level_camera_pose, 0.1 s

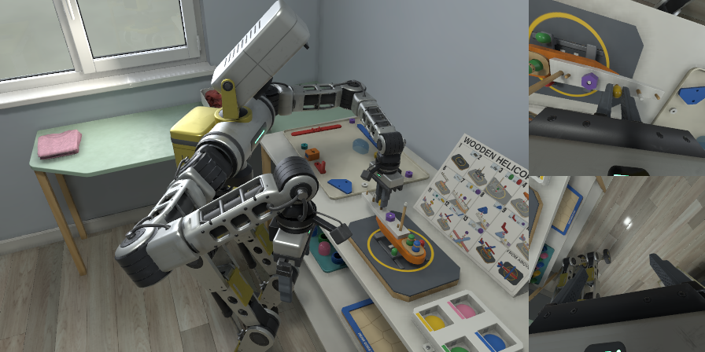R 34 578 523, 0 100 0, -34 0 -94, 110. L 332 791 992, 0 100 1, -35 -1 94, 16. Base. Camera 917, -2 57 82, 100 4 0
R508644381500600500466500406110 L583698498500600501465499594016 B500500500

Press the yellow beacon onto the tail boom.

L583698498500600501465500594000
